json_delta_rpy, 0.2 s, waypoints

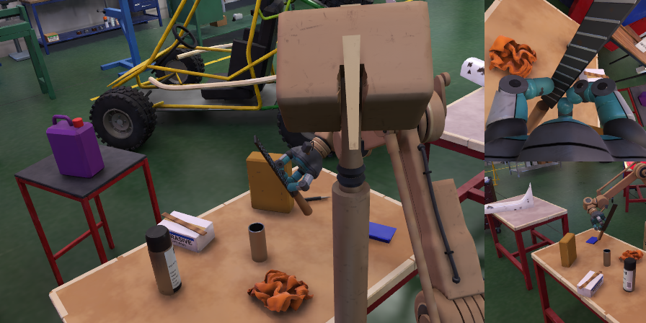R 501 326 243, -50 71 -49, 80 60 6, 17, tips 0 -29 112, 12 7 102, -12 7 101. Camera -568 233 891, 87 17 -47, 13 -99 -11

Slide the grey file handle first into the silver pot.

{"arm": {"position": {"x": -6.0, "y": 48.7, "z": 20.9}, "rotation": {"roll": 7.3, "pitch": 7.0, "yaw": 0.4}, "grip": 0.02, "thumb": {"thumb_x": 0.0, "thumb_y": 12.7, "thumb_z": -10.6}, "index": {"index_x": -2.6, "index_y": -1.6, "index_z": -0.9}, "middle": {"middle_x": 1.3, "middle_y": -0.6, "middle_z": 0.5}}}
